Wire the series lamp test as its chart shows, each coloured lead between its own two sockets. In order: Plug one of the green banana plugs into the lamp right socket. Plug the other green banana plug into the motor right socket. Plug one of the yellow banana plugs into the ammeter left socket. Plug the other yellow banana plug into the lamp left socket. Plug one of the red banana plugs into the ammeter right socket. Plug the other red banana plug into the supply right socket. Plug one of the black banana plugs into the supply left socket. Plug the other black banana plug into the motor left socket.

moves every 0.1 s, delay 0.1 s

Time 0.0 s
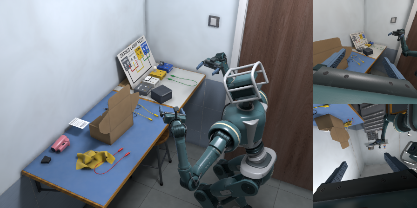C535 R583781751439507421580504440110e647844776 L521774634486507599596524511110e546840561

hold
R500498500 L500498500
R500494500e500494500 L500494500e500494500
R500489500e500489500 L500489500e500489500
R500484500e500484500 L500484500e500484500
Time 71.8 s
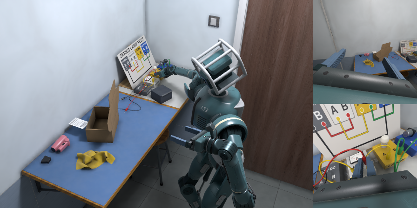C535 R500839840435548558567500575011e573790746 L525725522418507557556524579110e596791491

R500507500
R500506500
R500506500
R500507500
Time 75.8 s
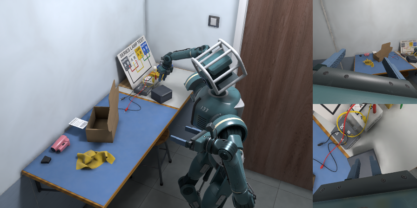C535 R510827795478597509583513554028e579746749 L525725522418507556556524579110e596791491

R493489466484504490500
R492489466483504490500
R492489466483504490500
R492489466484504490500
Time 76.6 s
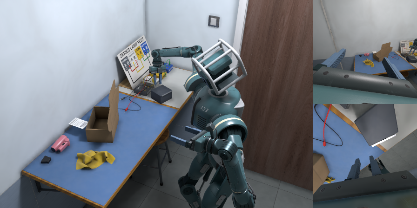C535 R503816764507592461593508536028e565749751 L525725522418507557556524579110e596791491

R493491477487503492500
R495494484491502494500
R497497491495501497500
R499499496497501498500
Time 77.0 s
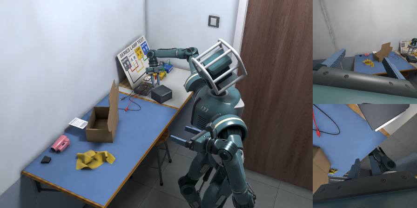C535 R501814758512586451594505533028e560752751 L525725522418507557556524579110e596791491

hold
R500500500500500500500
hold
hold
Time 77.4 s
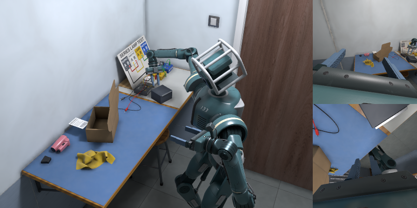C535 R501814758513586450594505533028e560752751 L525725522418507557556524579110e596791491

hold
B500497497
B501492491
B503485485
B504480479
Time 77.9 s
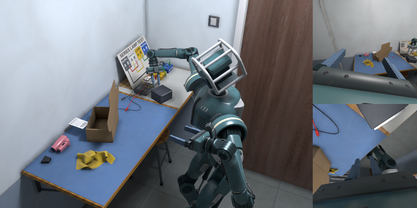C535 R503814761512586450595505531028e562752755 L523725525419507558558524578110e591791494

B505475474
B505471470
B506467466
B506465463
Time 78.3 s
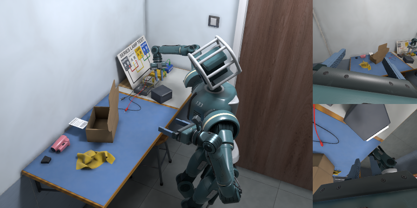C535 R510814778508586449597505524028e569752768 L511725541424507564564524573110e576791505

B507464462
B506464462
R500500500 B506464462
B506466464
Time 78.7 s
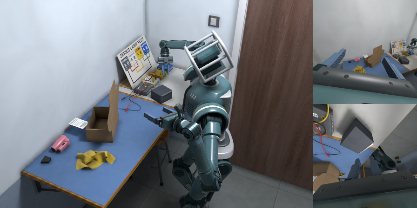C535 R524814804501586449599505511028e580752784 L495725569433507573573524564110e557791522

B506469467
B505472471
B504476475
B504481480
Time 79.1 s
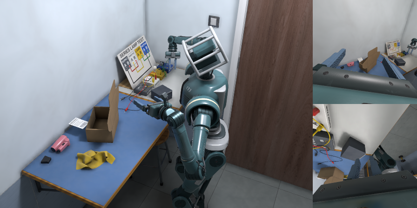C535 R535814819497586449600505503028e590752796 L486725587439507579578524558110e543791537

B503487486
B501493492
hold
hold
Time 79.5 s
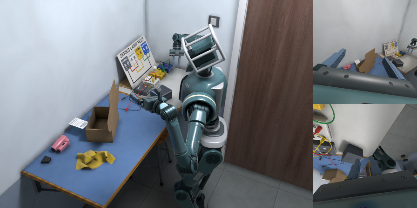C535 R540814825495586449600505499028e593752800 L483725596442508581580524555110e539791542

hold
hold
hold
hold
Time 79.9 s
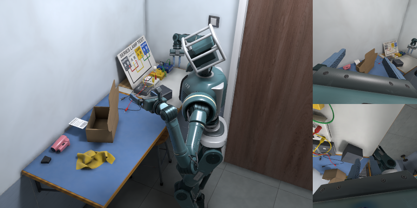C535 R540814825495586449600505499028e593752799 L483725595442507581580524555110e540791542

hold
R496499495500500500512
R492497490499500501500
R486494485
R480492481498501501500
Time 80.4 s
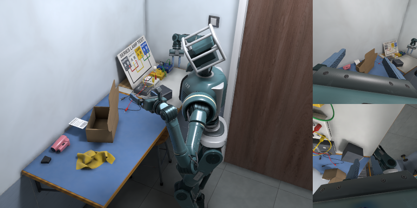C535 R538813822495585448600506499040e594752799 L483725595442507581580524555110e540791542

R473489477497501501500
R467487473497501502500
R461485469498500502500
R456485467498500502500
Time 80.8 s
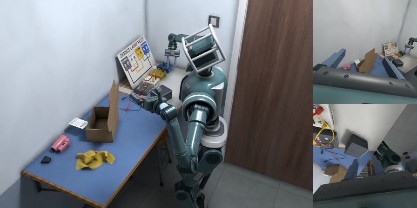C535 R524807810492583445600508498040e591754800 L483725595442507581580524555110e540791542

R454485467497501501500
R454486468497501501500
R454487468497501502500
R454489468497501502500
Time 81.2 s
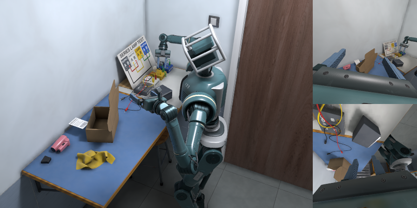C535 R504801796490581442600509497040e580760803 L483725595442507581580524555110e540791542

R453491468497501501500
R452492468497501500500
R452494468497501500500
R453496468497501500500
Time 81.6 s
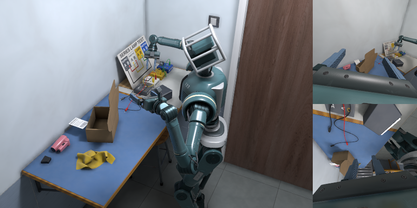C535 R484798782490578439599509495040e562768802 L483725595442507581580524555110e540791542

R453498468498501499500e453509490
R453499468498500498500
R453500468498500498500
R453501468498500498500
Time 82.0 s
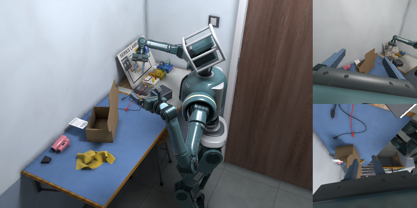C535 R466797770491577436600507495040e541772796 L483725595441507581580524555110e540791542

R454501468
R455501469499500498500
R461501473499501498500
R468502476499501498500
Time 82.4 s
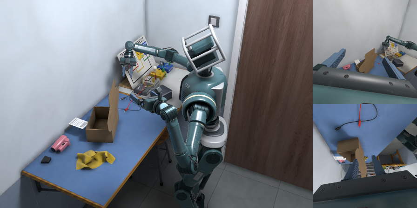C535 R447797757494575434600503495040e521771784 L483725595441507581580524555110e540791542

R478504481499500498500
R486505485
R493506490499500499500
R497505495
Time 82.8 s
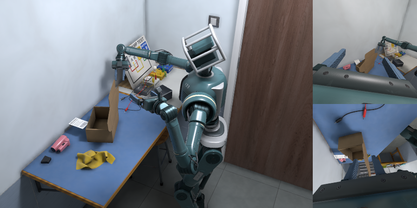C535 R438799749496575434600500495040e514771776 L483725595442507581580524555110e540791542

R500503498
hold
hold
hold
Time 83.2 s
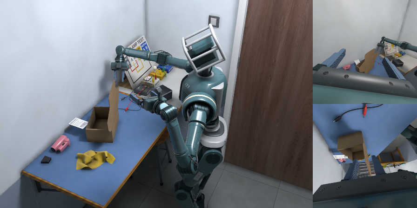C535 R438800748496574433600500494040e514771776 L483725595442507581580524555110e540791542

hold
R499506494500500500494
R498513488500500500490
R498519483
R499522480500500500494
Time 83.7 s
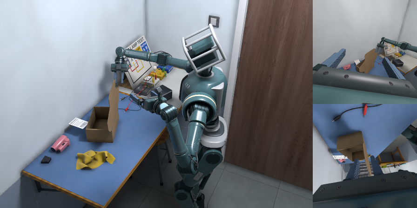C535 R437805744496574433600500495030e514774775 L483725595442507581580524555110e539791542

R499524478e500511498
R499524479500500500496
R499520482
R499516485
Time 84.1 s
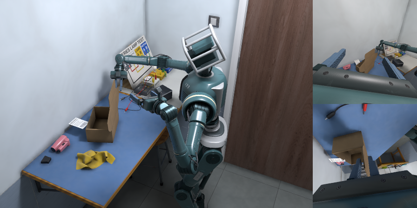C535 R437814736497574433600500495020e514779774 L483725595442507581580524555110e540791542

R499510490
R500506495
R500503498
hold
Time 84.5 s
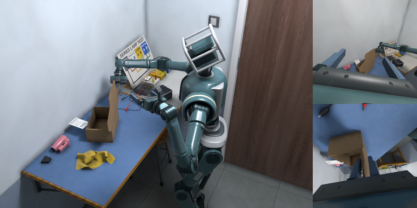C535 R437818732497574433600500495020e514781773 L483725595442507581580524555110e540791542

hold
R500499501500500500488
hold
hold
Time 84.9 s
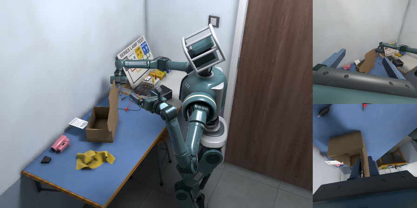C535 R437818732497574433600500495010e514781773 L483725595442507581580524555110e540791542

R500500500
hold
R501500499500501500500
R504500499
R507500499500503500500
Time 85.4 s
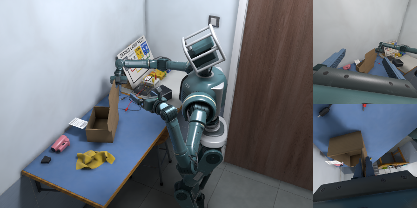C535 R437818732496574433600500494007e515781774 L483725595442507581580524555110e540791542

R510500498500504500500
R514501496500506500500
R517500495500507500500
R520500494500508500500
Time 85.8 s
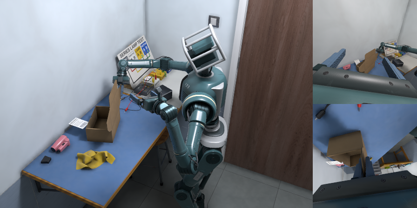C535 R442818731491574434599500486007e522783781 L483725595442507581580524555110e540791542

R521500492500509500500
R522500491500509500500
R523500490500509500500e524496517
R523500489499510500500
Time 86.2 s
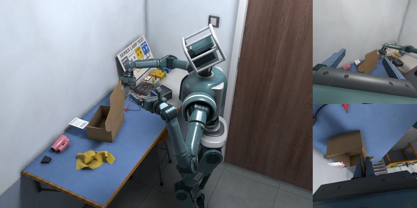C535 R452818727481575436596501472007e533783789 L483725595442507581580524555110e539791542

R523500488499510500500
R521500488500509500500
R520500488500509499500
R518500488500508499500
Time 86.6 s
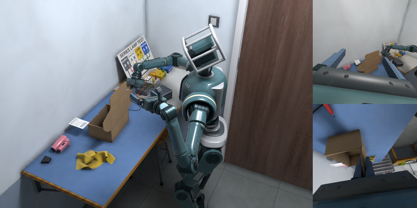C535 R460818722473574439592501460007e541782794 L483725595442507581580524555110e540791542

R515500489500507500500
R512500491500506500500
R510500492500505500500
R507500494500503500500
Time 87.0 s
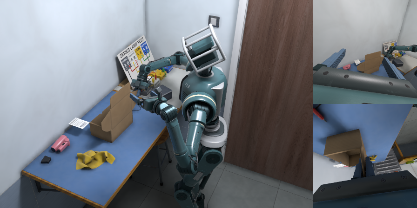C535 R467818718467575442587500450007e545781796 L483725595442507581580524555110e540791542

R504500497500502500500
hold
hold
R500500500
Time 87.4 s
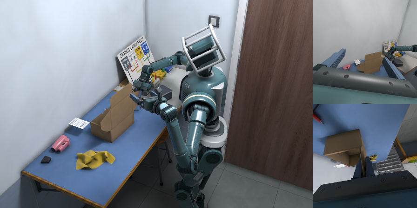C535 R468818717465575443585500448007e545781796 L483725595442507581580524555110e539791542

hold
R500500499500500500521
hold
R500500500
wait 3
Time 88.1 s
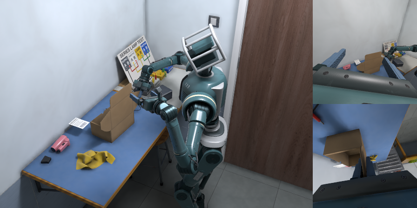C535 R468818717465575443585500448023e545781796 L483725595442507581580524555110e539791542

hold
hold
R500499501
R502495503
R504491507
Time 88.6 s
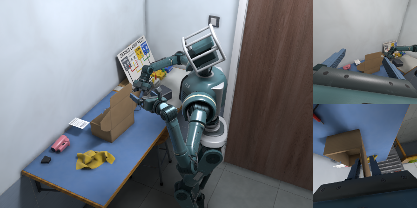C535 R469817717465575443585500448028e546780796 L483725595442507581580524555110e539791542

R507485511499499500500
R510479516
R513472521499499500500
R514470526499499500500
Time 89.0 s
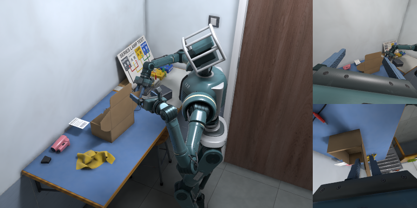C535 R472810723466574442586500449028e552775799 L483725595442507581580524555110e540791542

R507482532499498501500
R497498537499498501500
R487516537499498500500
R481528534499498500500
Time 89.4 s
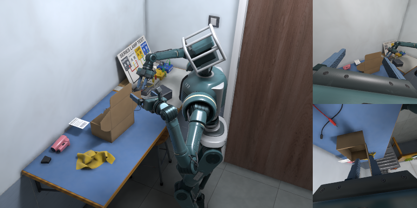C535 R473805737466573440587500451028e559772801 L483725595442507581580524555110e540791542

R478535529499498500500
R478537526499498501500
R478539524
R478540522500499501500e481516492
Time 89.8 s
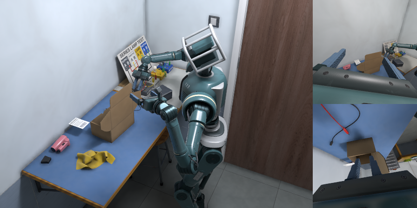C535 R464819749468571438589500454028e554779799 L483725595442507581580524555110e539791542

R478541519500498500500e480516490
R479541516499498501500
R482540511
R486537505500499501500
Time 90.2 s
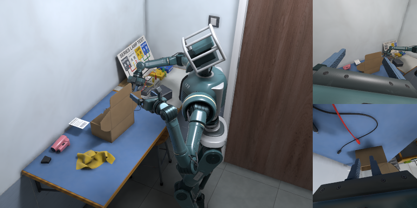C535 R455837757469570436590500456028e545787794 L483725595442507581580524555110e540791542

R491529499500499500500
R495522495500499500500
R497514495
R498508497500500501500
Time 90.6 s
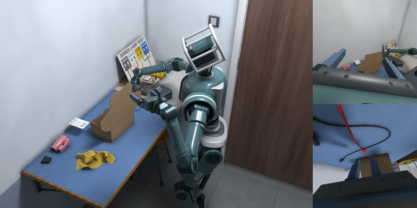C535 R451849756470570435591500458028e540792790 L483725595442507581580524555110e540791542

hold
hold
hold
R497507493500498500495
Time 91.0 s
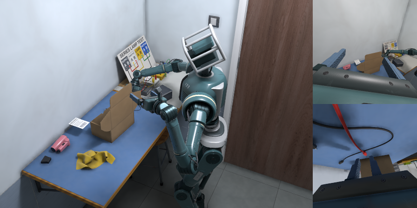C535 R451850756469570435591500458028e540793789 L483725595442507581580524555110e540791542

R493515486
R492517483
R493515486500499500500
R496511489
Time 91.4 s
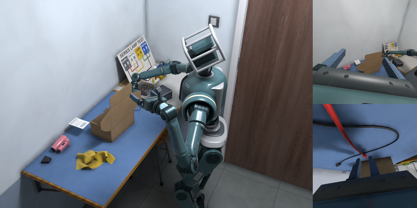C535 R448855750471569434591500460023e536797785 L483725595442507581580524555110e540791542

R497508493
R498504496
R499502498
hold
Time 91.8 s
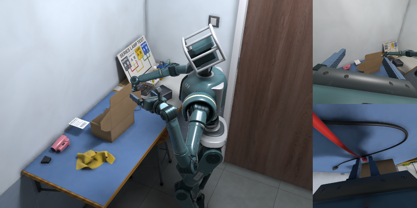C535 R447858748471569434592500460023e535798783 L483725595442507581580524555110e539791542

R500502499500500499477
hold
hold
hold
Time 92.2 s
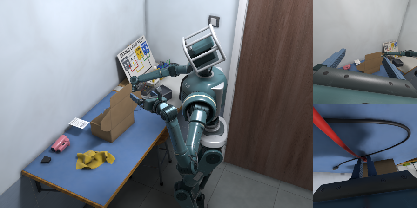C535 R447858747471569434592500460012e534798783 L483725595442507581580524555110e540791542

R501502500500500500500
hold
hold
R501496500
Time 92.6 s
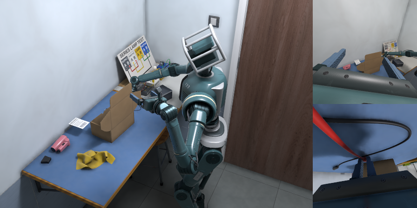C535 R447858747471569434592501460011e535798783 L483725595442507581580524555110e540791542

R501489500501500499500
R501480501504499499500
R503474504508498498500
R507472512513496498500
